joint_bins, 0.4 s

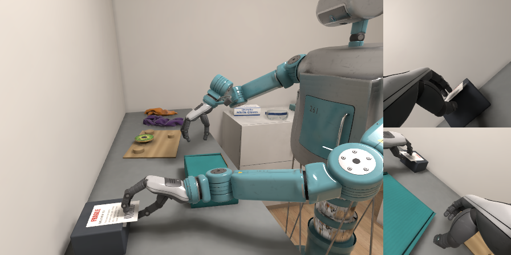R joints 57 41 -49 115 36 -91 60, 523 -194 129, 0 7 -100, 99 -10 -1, 50, tips 15 14 125, 21 79 126, 4 79 126. L joints 62 12 -69 51 -44 -32 105, 760 113 80, 74 -5 -67, -67 4 -74, 24, tips 15 -27 124, 21 -66 125, 4 -66 125. Torso joints 321. Base. Camera 715 587 443, -21 -92 -32, -97 23 -3

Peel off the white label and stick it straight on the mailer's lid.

128 128 128 128 128 128 128 133 128 128 128 128 128 128 128 128 128 128 128 128 128 128 128 128 28 128 122 128 128 135 128 128 134 128 128 128 128 128
